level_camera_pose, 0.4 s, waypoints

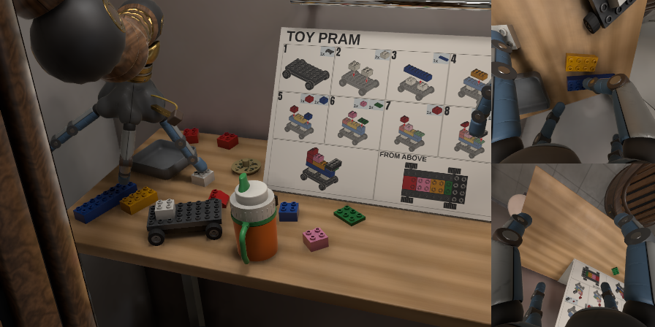R 365 495 880, 0 100 0, -78 0 62, 195, tips 0 -110 179, 109 0 179, 0 109 179, -109 0 179. L -295 657 1229, -26 96 -3, 10 0 -100, 58, tips 0 39 179, 143 1 160, 0 -38 179, -146 0 157. Base. Camera 716, -5 48 88, 99 10 0
R591624470500600500422500562195t500500500i500500500m500500500r500500500 L426664557474596497510500400058t500500500i500500500m500500500r500500500 B500500500

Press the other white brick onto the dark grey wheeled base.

L427657557474596497509499400062t500502500i506500495m500497500
